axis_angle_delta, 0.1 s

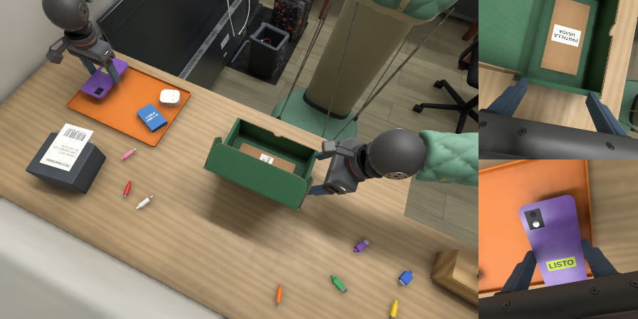R 732 -596 45, 0 0 -100, 14 -99 0, 69. L 696 60 83, 5 -43 -90, -99 -13 0, 90. Base. Camera 1015 1 677, -38 -17 -91, -52 85 6

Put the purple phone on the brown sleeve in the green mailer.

right position: -0.1 2.8 3.2; rotation: 0.01 0.01 1.00 6.0; gripper: 5.8
left position: -0.1 0.0 -0.7; rotation: 0.91 0.42 0.04 0.7
base: 0.0 0.0 0.0
